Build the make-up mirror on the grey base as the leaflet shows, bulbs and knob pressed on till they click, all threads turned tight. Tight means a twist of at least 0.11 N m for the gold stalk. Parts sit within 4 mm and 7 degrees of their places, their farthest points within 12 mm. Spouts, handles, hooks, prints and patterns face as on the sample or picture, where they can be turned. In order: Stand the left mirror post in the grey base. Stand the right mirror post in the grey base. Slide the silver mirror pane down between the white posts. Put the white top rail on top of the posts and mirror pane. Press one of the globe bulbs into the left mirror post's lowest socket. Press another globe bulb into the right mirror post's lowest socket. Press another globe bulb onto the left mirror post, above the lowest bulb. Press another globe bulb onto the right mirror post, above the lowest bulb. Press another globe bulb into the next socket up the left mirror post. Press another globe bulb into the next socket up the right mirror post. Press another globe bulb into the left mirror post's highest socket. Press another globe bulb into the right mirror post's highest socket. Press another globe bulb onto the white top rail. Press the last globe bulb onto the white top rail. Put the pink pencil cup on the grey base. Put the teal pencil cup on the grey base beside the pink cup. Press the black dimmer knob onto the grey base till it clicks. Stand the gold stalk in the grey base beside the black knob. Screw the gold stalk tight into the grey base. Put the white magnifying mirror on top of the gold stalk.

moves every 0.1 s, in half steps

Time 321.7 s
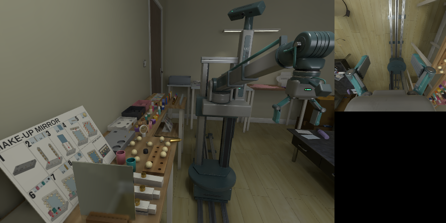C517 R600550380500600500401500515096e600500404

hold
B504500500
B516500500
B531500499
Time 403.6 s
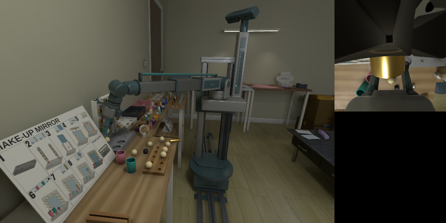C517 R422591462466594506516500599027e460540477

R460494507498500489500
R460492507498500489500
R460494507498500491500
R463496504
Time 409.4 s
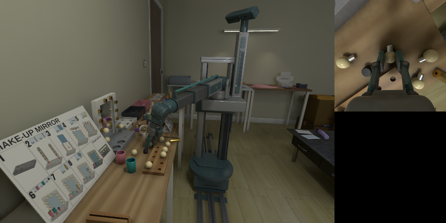C517 R477619478473593526569500572027e507565483

hold
R500498500
R500486500
R499472501
R488454508499494499500
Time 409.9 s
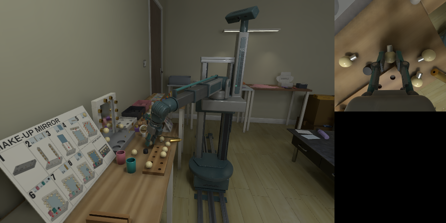C517 R477616478473593526569500573027e507563483

R475444520499488499500
R449442542499476499500
R425444560499466499500
R403444578500456500500
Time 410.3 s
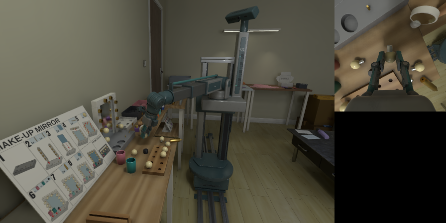C517 R467606485471593521557500582027e501555491

R390440587500450500500
R384440593500446503500
R384438593501448504500
R394448583501454504500
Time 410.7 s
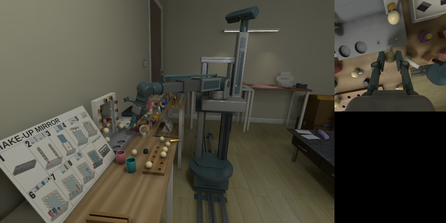C517 R448596501465593511530500595027e488546509

R408456568501462504500
R427472545501474504500
R447486525
R468496510
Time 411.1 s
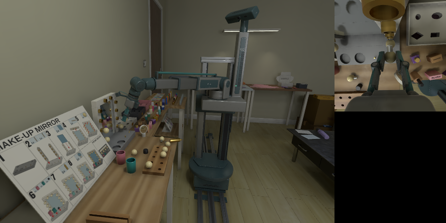C517 R436592508462592506516500599027e478541520

hold
R496500501
hold
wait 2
R499498501500500497500
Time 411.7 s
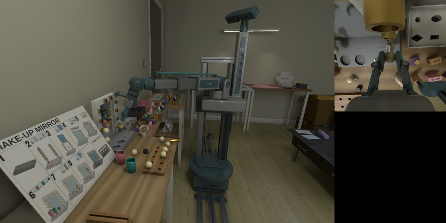C517 R435592508462592506516500599027e476541521

R499498501500502494500
R496498501499502493500
R496500501499502493500
R491500502
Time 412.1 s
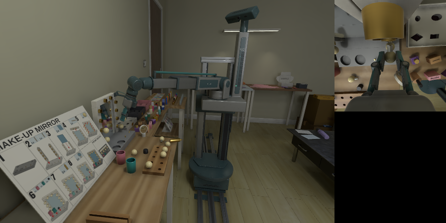C517 R434591509465594506517500599027e474540521

R487500504
R484500504
R483500502499500499500
R480498502499500496500
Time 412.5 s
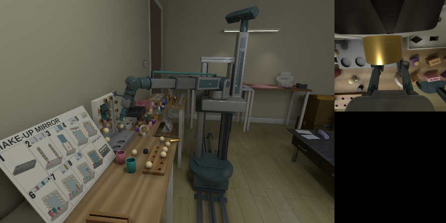C517 R432591509466594506517500599027e471540521

R476496503499500493500
R466494504499500490500
R459494505498500489500
R459494508499500490500
